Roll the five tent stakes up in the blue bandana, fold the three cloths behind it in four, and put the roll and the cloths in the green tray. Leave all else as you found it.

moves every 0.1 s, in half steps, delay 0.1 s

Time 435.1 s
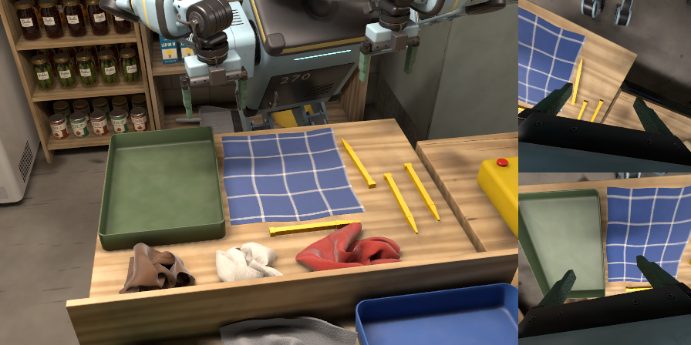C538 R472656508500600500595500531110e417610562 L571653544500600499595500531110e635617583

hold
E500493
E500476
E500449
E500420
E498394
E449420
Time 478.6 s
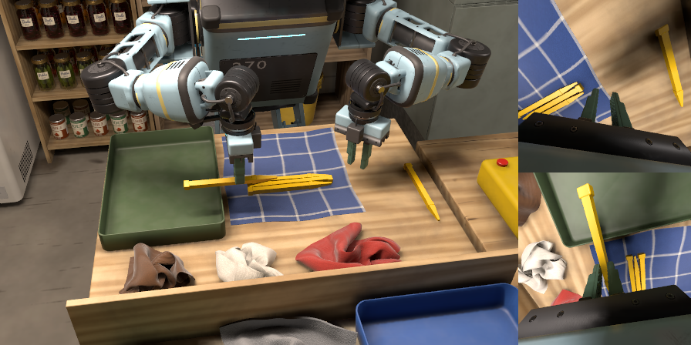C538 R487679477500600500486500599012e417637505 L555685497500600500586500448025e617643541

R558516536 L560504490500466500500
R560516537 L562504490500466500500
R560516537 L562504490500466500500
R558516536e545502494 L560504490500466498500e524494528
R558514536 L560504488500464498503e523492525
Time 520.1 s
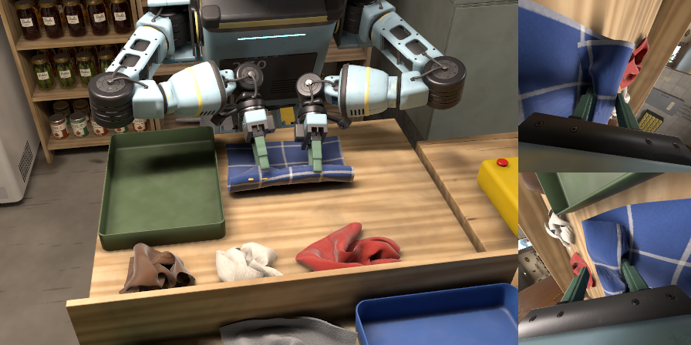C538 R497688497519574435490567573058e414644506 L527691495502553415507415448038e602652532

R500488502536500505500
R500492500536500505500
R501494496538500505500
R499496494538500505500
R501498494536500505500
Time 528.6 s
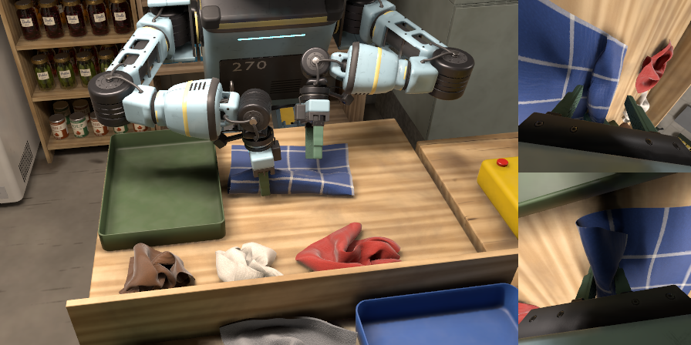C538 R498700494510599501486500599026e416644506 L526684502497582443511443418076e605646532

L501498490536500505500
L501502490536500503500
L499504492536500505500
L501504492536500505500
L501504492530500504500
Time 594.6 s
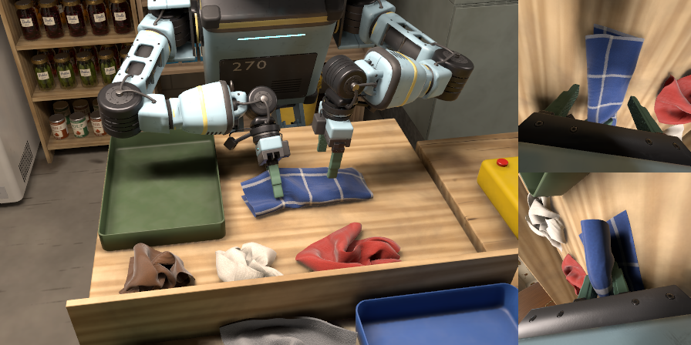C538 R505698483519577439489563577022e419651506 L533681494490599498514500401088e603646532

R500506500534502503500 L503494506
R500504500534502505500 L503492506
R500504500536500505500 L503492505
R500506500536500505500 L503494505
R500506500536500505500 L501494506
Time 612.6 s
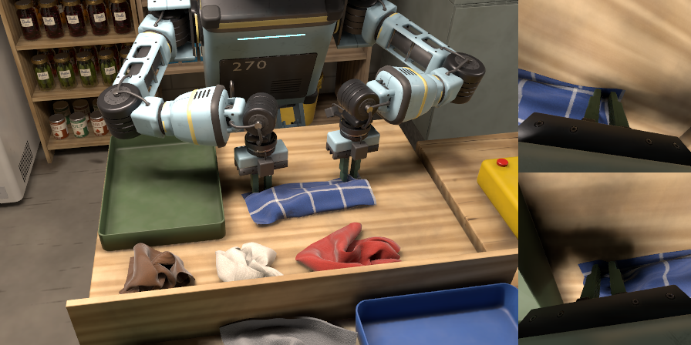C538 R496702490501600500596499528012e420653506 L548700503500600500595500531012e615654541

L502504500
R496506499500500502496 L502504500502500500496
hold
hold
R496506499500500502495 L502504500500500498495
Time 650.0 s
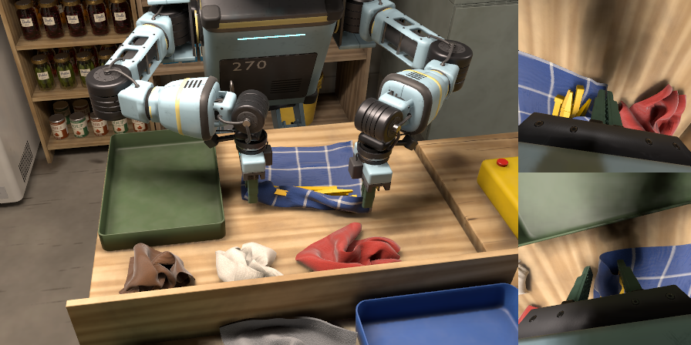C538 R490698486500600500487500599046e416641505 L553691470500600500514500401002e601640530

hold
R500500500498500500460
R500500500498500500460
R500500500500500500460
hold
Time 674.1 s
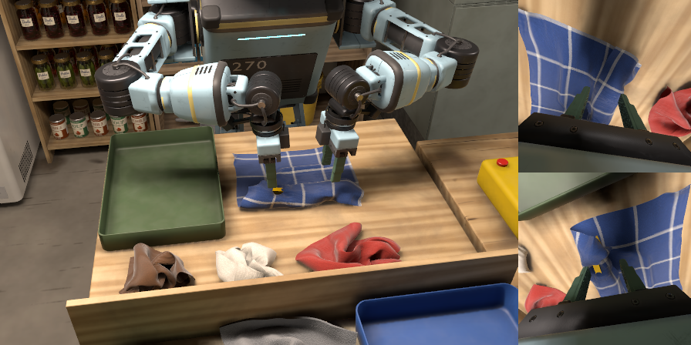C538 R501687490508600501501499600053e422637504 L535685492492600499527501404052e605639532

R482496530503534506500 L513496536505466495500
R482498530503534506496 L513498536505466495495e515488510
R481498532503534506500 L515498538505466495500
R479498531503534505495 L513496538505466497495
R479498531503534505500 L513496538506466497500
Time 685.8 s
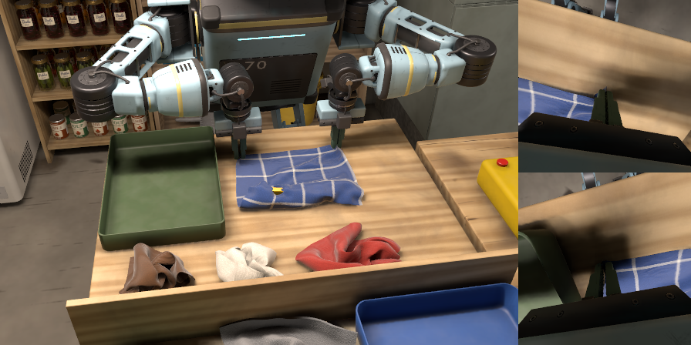C538 R482701528502600505599497514006e406644509 L544700536498600505599501513002e621645546

R500496500500500500495 L500492500e498486498
R500494500 L500494500e498486498
L500496500e500496500
R500498500
hold
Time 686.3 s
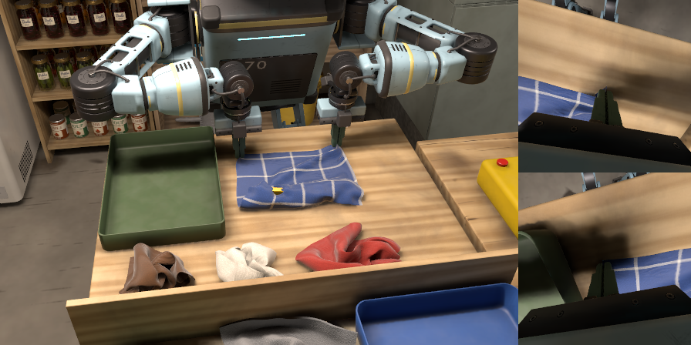C538 R482700528502600505599497514002e406643509 L544699536498600505599501513002e621643545

hold
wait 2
R501484494498500502500 L501484496498500500500
R499466490 L503466490496500497500
R499460490496500501500 L504458486496500497500
R499460490494500501500 L502460486496500497500
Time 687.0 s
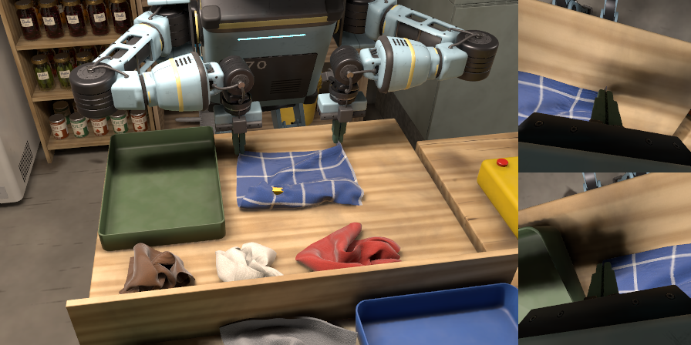C538 R482695526501600503599499514002e406639509 L545693534499600503599501514002e621640545

R502460488496500501500 L504460486496500497500
R502460486496500501500 L504460484496500497500
R502460482494500501500 L503460480494500499500
R503458476492500501500e500464500 L503458476492500499500
R504456474492500501500 L504458472492500499500
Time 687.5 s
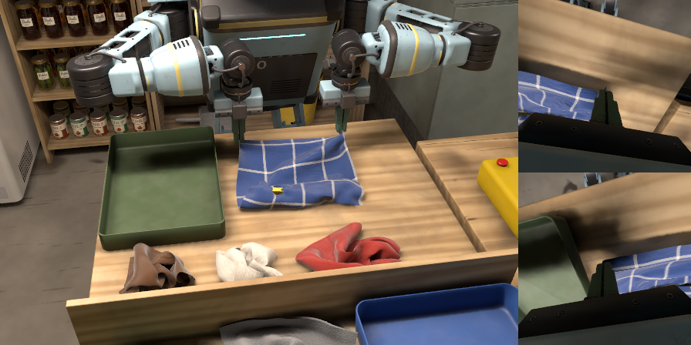C538 R482683522500600497599500514002e407632508 L546681530500600498599500514002e621633545

R504456472494500499500 L504458470492500499500
R504458470494500499500 L504458468492500499500
R502460468492500499500 L504460468492500499500
R505466466 L505466466
R505470462 L505470462e494480497
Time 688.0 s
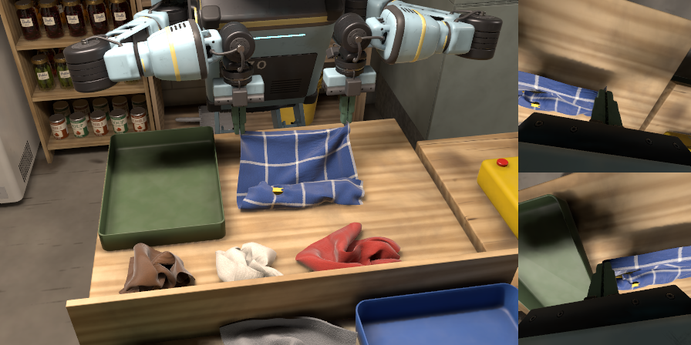C538 R483672513501600492599500514002e407625509 L547670521501600492599500514002e620628544

R505472460 L506472458
R506472458 L506474456
R506474458 L506476458
R506478458 L506478458
R506482458502500500500 L504482458502500500500
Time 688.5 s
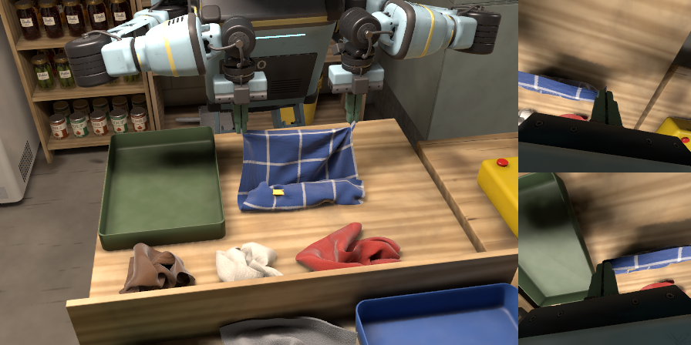C538 R485666503501600492599500514002e408623509 L548664511501600492599500514002e618625543

R506486458506500501500 L506486456506500501500
R506490458508500501500 L506490456508500501500
R506494458508500501500 L506494458506500501500
R506494458508500501500 L506496458506500501500
R505496460506500501500 L506496458506500501500
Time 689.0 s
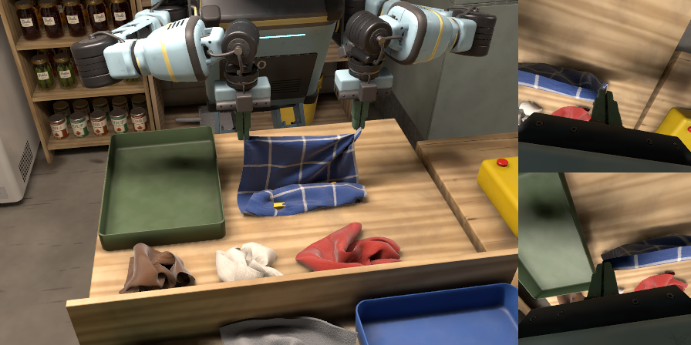C538 R487663490500600499599500514002e413623507 L550661498500600498599500513002e613625539

R505500460e517496496 L505500460
R505504460e517494496 L505504460e486494488
R505504462500500500500 L505506462500500498500
R505506462 L505506462
R505510462 L503510462500500500500
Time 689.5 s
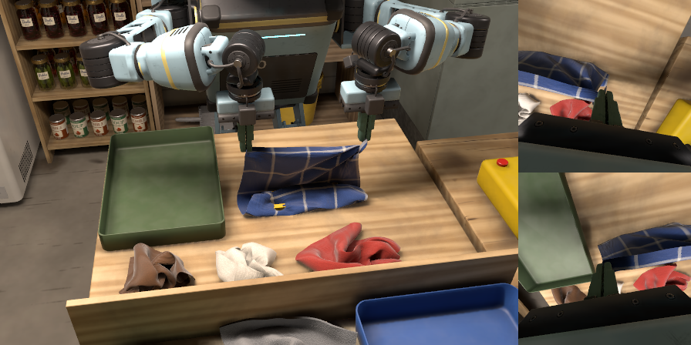C538 R488663480500600500599500514002e418623506 L551661488501600500599499513002e609624535

R505510462 L505512462
R505514464502500500500 L505516464500500500500
R505520466504500501500 L505520466502500500500
R504524468504500501500 L505522466504500501500
R504524468504500501500 L505524466504500501500
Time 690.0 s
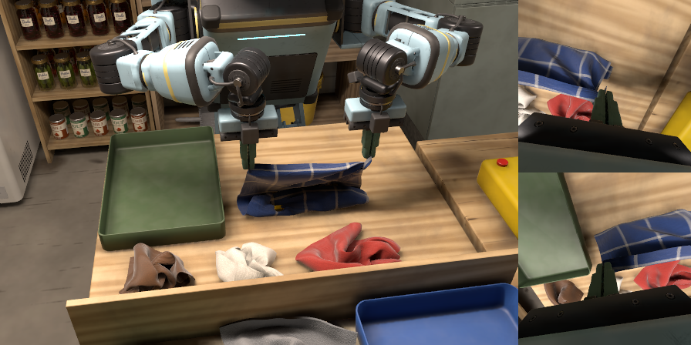C538 R489668470500600503599500514002e423626504 L553666478500600502599500514002e604627532

R505524466504500501500 L504524468504500501500
R504522468504500501500 L504522470504500501500
R502514482 L503514480
R501504494
hold
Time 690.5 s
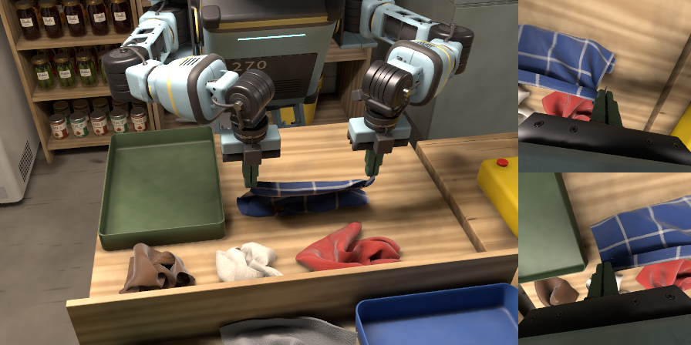C538 R490673464499600505599500514002e427628504 L553670472500600505599500514002e600629529

hold
hold
R500500500
hold
R501506496502500500500 L501506496502500500500
R502516488504500501500 L502518488504500501500
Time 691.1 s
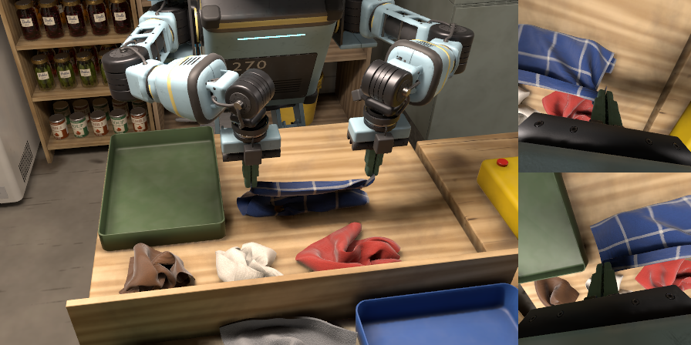C538 R490673464499600506599500514002e428628503 L554671471499600505599500514002e599629529

R502526482504500501500 L502528482504500501500
R502530482504500501500 L503528480504500501500
R502528484504500503500 L502526482504500501500
R502526484504500503500 L502528484504500501500
R502526484504500501500 L502528486504500501500
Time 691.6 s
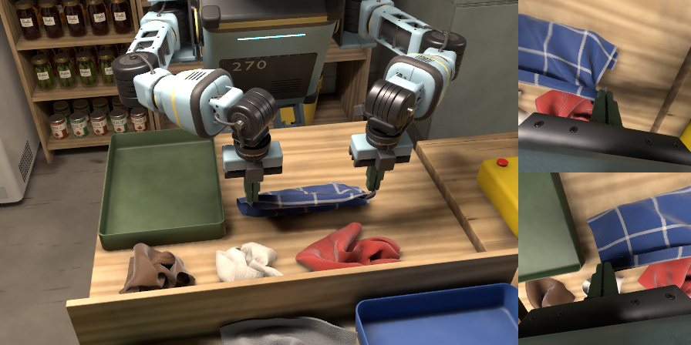C538 R491680459498600510599501514002e433632503 L554678467499600510599500514002e595633527

R502528488e514508500 L502528488e489506492
R501526490502500500500e514506498 L499526490502500500500
R501526492502500500500e514510498 L501524492502500500500
R501528492504500501500 L501528494504500501500
R501528494 L501530494
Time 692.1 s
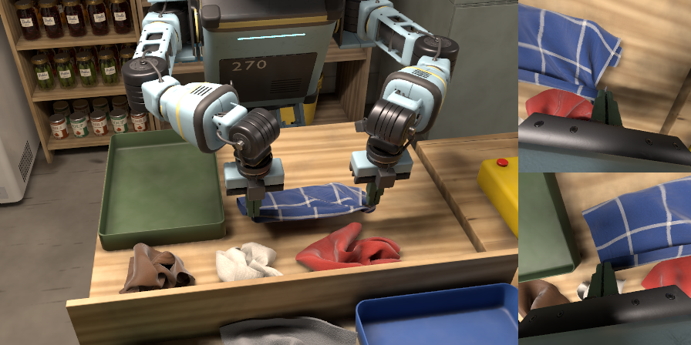C538 R491687456498599513599500514002e437635503 L555685464498599513599500514002e591636525

R501530496502500500500 L501530496
R500530498 L500530498
R502534500 L500532500
R500536500 L500534502500500500500
R500526502 L500528502
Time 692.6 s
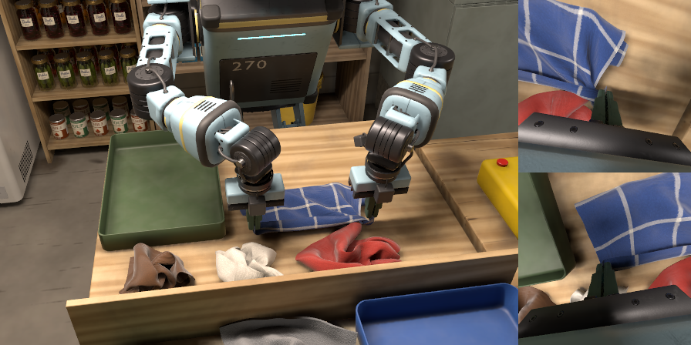C538 R492696456498599514599500514002e438640503 L555694464498599513599500514002e590640525

R500512502 L500514500
R500502500 L500502500
hold
hold
R500500500
R498500500500500500510 L502500500502500500510
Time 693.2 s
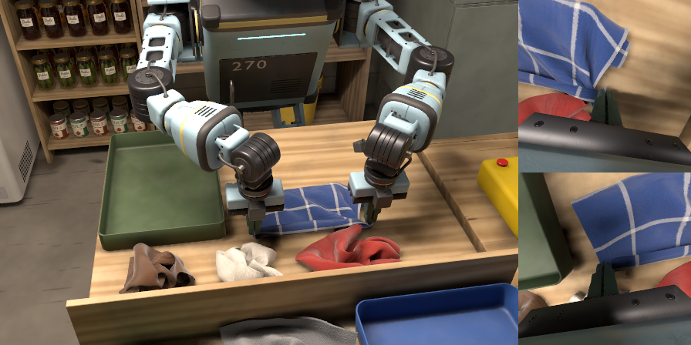C538 R491698456498599514599500514002e438641503 L555696464498599513599500514002e590641525

R494500499 L506500501500500500509
R492500499500500500512 L506500501500500500520
R492500499 L508500501
L506500501
R498500500
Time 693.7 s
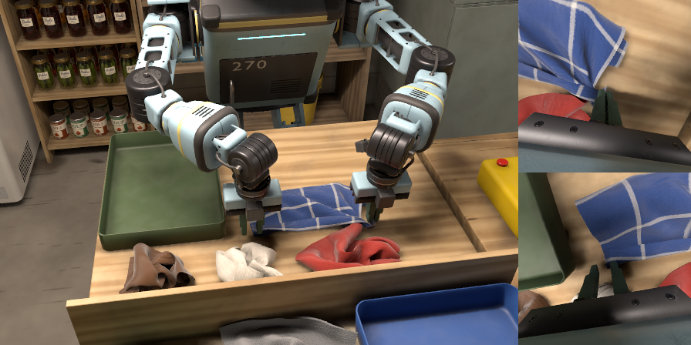C538 R490698456498599514599500514022e437641503 L556696464498599514599500514005e591641526

hold
hold
hold
hold
hold
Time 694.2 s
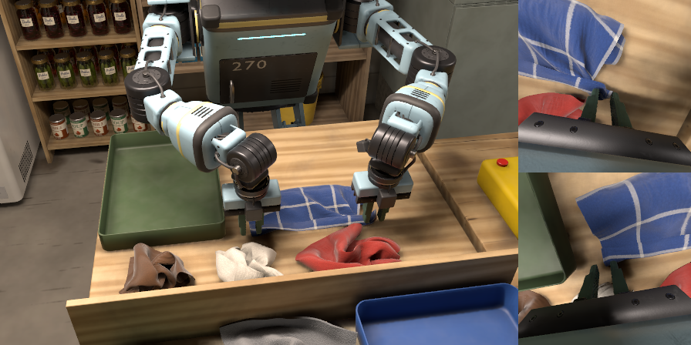C538 R490698456498599514599500514022e437641503 L556696464498599514599500514022e591641526

R498482498 L502484498
R497466495 L506466497
R496462497 L506460499
R498468502500498500505 L504466501500502500505
R503474505498486498500e494480499 L497476504498514500500
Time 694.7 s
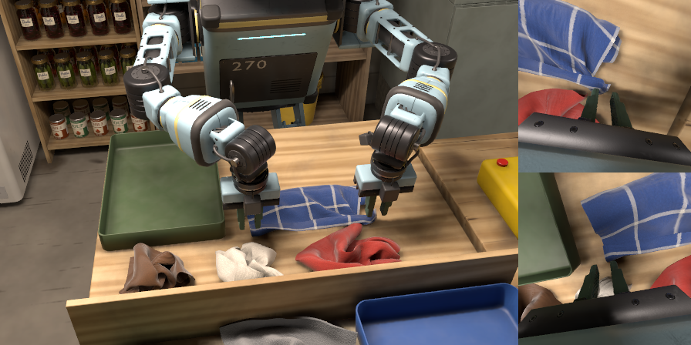C538 R489692455498599514599500514022e436637503 L557689464498599514599500514022e592638526

R507482509496474497505 L493482507494528501510e514484504
R508488515496468497500 L488486512494534501500
R510488517494466497505 L488488514494534501504
R510490517494464497500 L484490514494534503500
R510492516494464497504 L486492514494534503505
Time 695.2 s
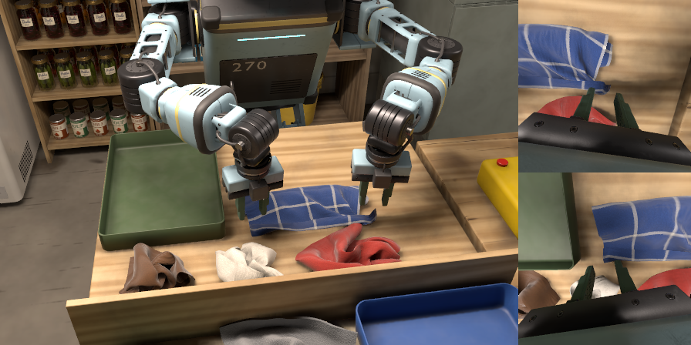C538 R491687459497600509592499540036e433635503 L555685467500600509599501487036e595636527

R512492516496466497500 L486492514496534501500
R512492518496466497505 L484492514496534501504
R512492518494466497500 L484490514494534503500
R510490517495466495505e488490500 L486490514494534503505
R510490517496466497500 L486492514494534501500
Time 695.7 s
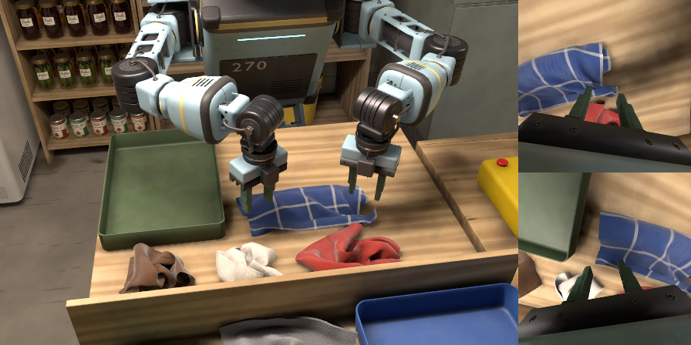C538 R494685463498600503574499567050e430634503 L550683470500600503590501456049e599635529

R512492518496466497505 L482492514494536501505
R514496518497466495500 L482496516495536503500e509494505
R511498520499466496505 L482498516497534504505
R511500522499466496500 L480498515497534504500
R513502522499466496505 L479500517497534504505
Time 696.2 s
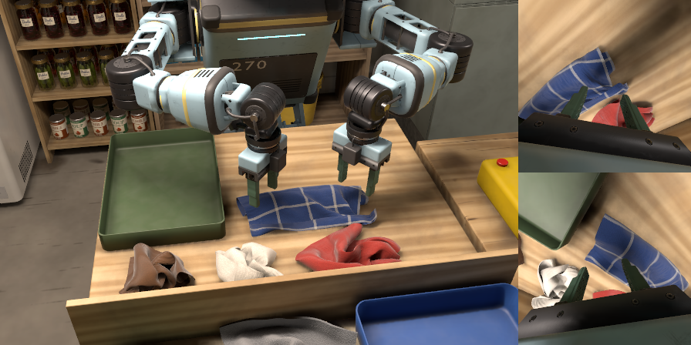C538 R497683468501600500551500586060e428633503 L546681474499600499572500431060e600634529

R513500520501466496500 L479500517499534506500
R513500520501466496505 L479500517499534506505
R513500522499466494500 L479500517497534504500
R511502522499466494505 L479500517497534504505
R511500522501466496500e494498501 L479498517497534504500
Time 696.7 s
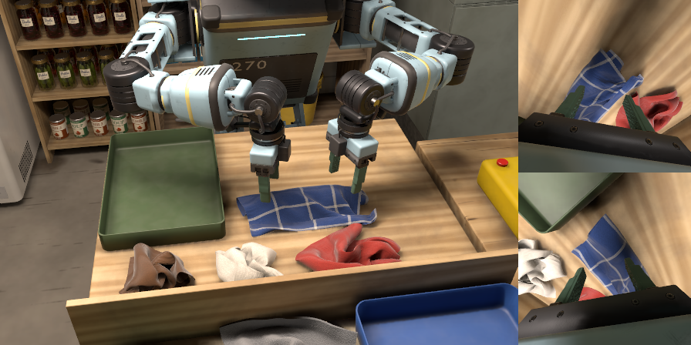C538 R501683475506600499518499598075e426635503 L540681479494600498543501410074e601636530

R513500522501466496505 L479500517497534506505
R513500522499466496500 L479500517497534506500e500498500
R511500520499468496500 L482500516497530504500
R507500511500480498500 L486500510500520502500
hold
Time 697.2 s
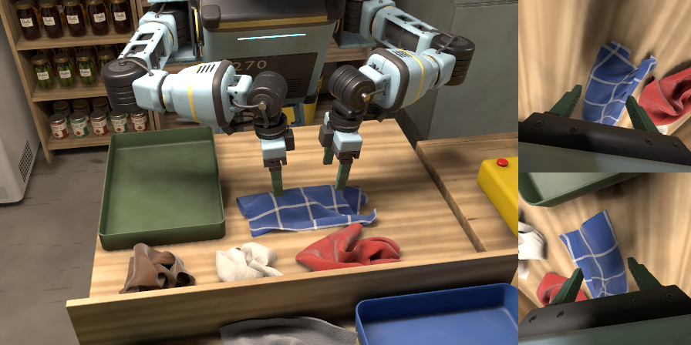C538 R504683480510599501487500599080e426635503 L535681484490599498515499401080e601636530

hold
hold
R499514504 L500514502
R499528506 L499528506500500500503
R499534504 L499534506
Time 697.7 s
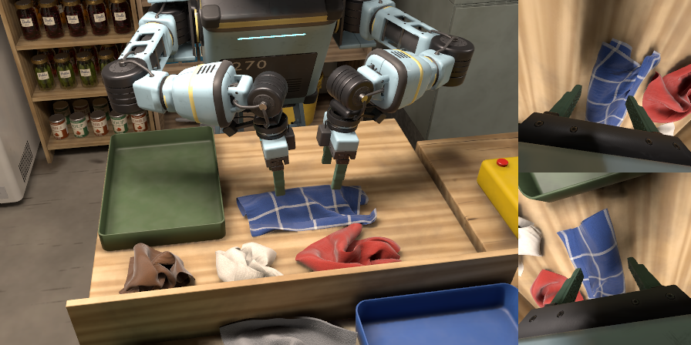C538 R504684481510599501486500599080e426636503 L534682484490599499513500401080e601637530

R500532502 L499530504
R497528504 L499528504
R498524502 L500522502
R500520500 L500520500
R502518500 L500520500
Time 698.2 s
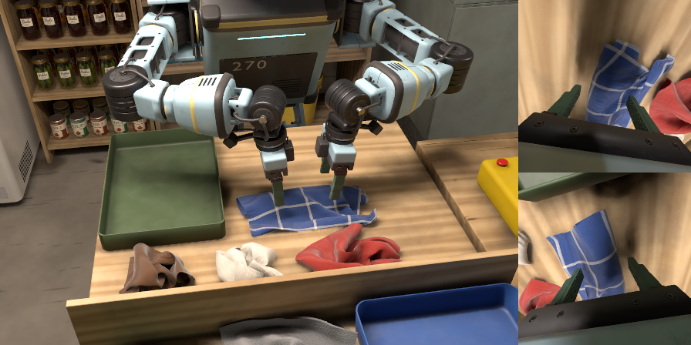C538 R504693482510599502487500599080e425641504 L534691485490599499513500401083e602642531

R502518500 L500520500
R500520500 L500518500
R498520500 L502518500
R498518500 L500518500
R500516498 L500518500
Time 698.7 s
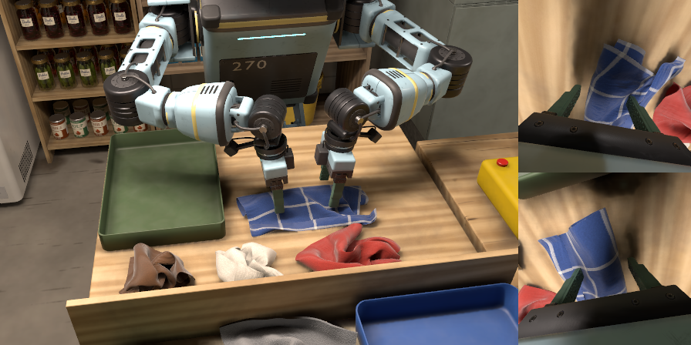C538 R504698482510599502487500599080e425644504 L534696485490599499513500401083e602645531

R500514498500500500511 L500514498500500500509
R501510494 L501510494
R501506492500500500514 L501506492500500500514
R501504490 L501502490
R502500488500500500509 L502500488500500500510
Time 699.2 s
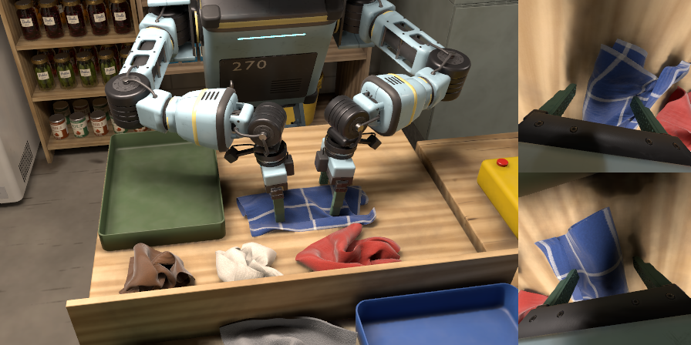C538 R504701480510599502487500599101e426645504 L534699484490599499513500401100e601646531

R502498486 L500500488
R502500488 L500500488
R502500488 L502500486e496492497
R504500486 L502500486
R504498486 L502498486
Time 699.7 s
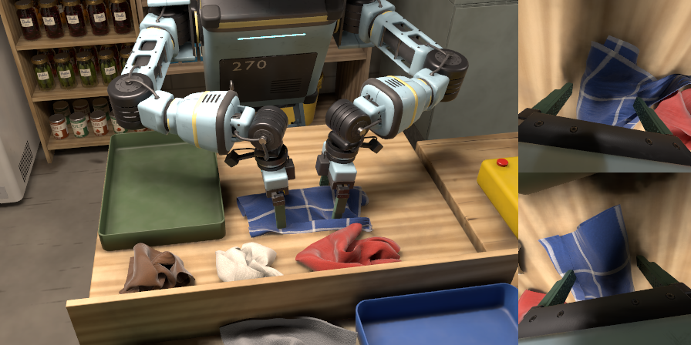C538 R505701477510599502487500599110e428645504 L535699480490599499513500401110e600645530

R502500488 L502500488
L501500492
R500500498
hold
hold
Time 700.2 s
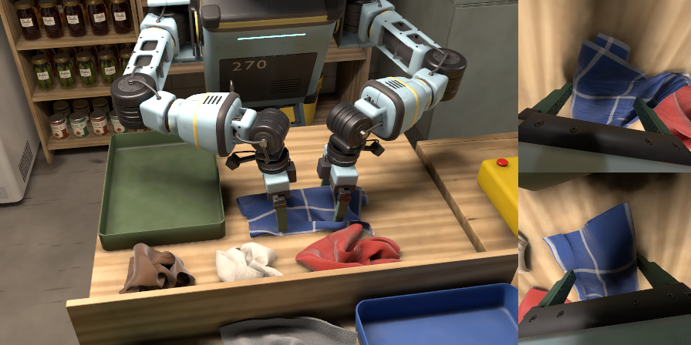C538 R505701475510599502487500599110e429645503 L535699478490599499513500401110e599645529

R497500508500500500496e494492499 L499498508500500500496
R496498516 L498498516
R498498518500500500496 L500498518500500500496
R500498516 L500498516
R500500514500500500496 L498500514500498500496
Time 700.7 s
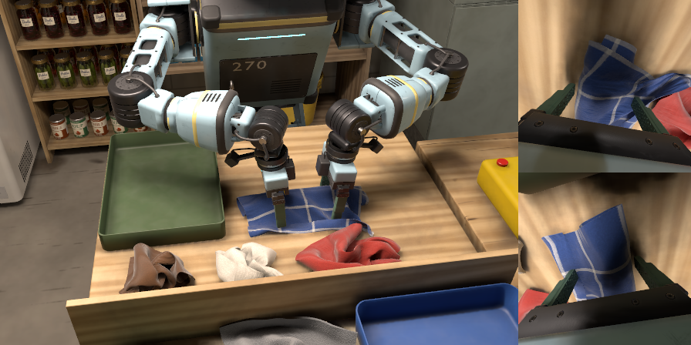C538 R504701478510599501487500599102e427644504 L535699481490599499513500401102e601645530

R499500510 L499500510
R499500508500500500496 L499500508500500500496
R499500506 L499500506
R499500506500500500496 L499500506500500500496
R497500506 L499500506
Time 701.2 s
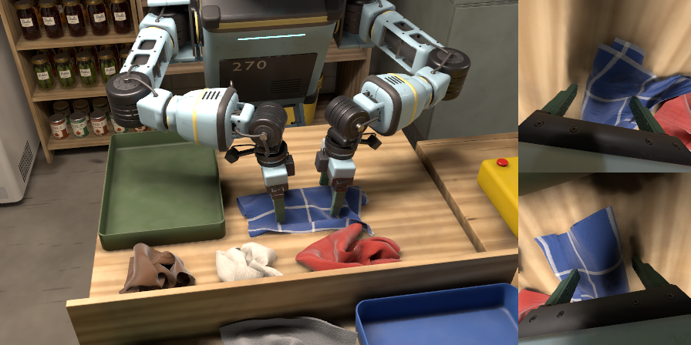C538 R504700480510599501487500599090e426644504 L534699484490599498514500401090e602645531

R499500504500500500496 L499500506500500500496
R499500504 L499500504
R500500502500500500496 L500500502500500500496
hold
R500500500500500500496 L500500500500500500496
